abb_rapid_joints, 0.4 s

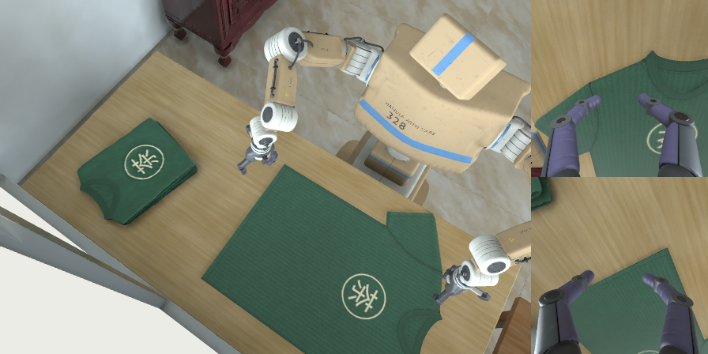R joints 135 31 -136 85 -72 31 -12, 462 -363 921, 5 -6 -100, -84 53 -8, 72, tips 0 -46 146, 0 42 146. L joints 125 30 -132 89 -66 28 -35, 452 312 857, 0 0 -100, 100 -1 0, 54, tips 0 36 146, 0 -35 147. Torso joints 381. Base. Camera 906 -40 2117, -33 -22 -92, -56 83 1
T_ROB_R: MoveAbsJ [134.7,30.6,-136.0,85.1,-71.9,31.5,-11.8], vmax, fine, tool0;
T_ROB_R: g_MoveTo 71.7;
T_ROB_R: Set_thumb [0.0,-46.0,146.1];
T_ROB_R: Set_index [0.0,42.2,146.4];
T_ROB_L: MoveAbsJ [125.3,29.8,-131.6,89.1,-65.9,27.5,-35.2], vmax, fine, tool0;
T_ROB_L: g_MoveTo 54.3;
T_ROB_L: Set_thumb [0.0,35.7,145.8];
T_ROB_L: Set_index [0.0,-35.2,146.5];
Set_torso [381.3];
Set_base [0.0,0.0,0.0];

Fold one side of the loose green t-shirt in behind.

T_ROB_R: MoveAbsJ [127.4,31.1,-132.0,88.5,-68.1,26.6,-20.8], vmax, fine, tool0;
T_ROB_R: g_MoveTo 60.7;
T_ROB_R: Set_thumb [0.0,-39.2,146.0];
T_ROB_R: Set_index [0.0,36.9,146.5];
T_ROB_L: MoveAbsJ [120.7,31.3,-129.0,88.4,-66.4,23.5,-36.2], vmax, fine, tool0;
T_ROB_L: g_MoveTo 52.4;
T_ROB_L: Set_thumb [0.0,35.5,145.8];
T_ROB_L: Set_index [0.0,-34.6,146.5];
Set_torso [382.5];
Set_base [0.2,0.0,0.0];
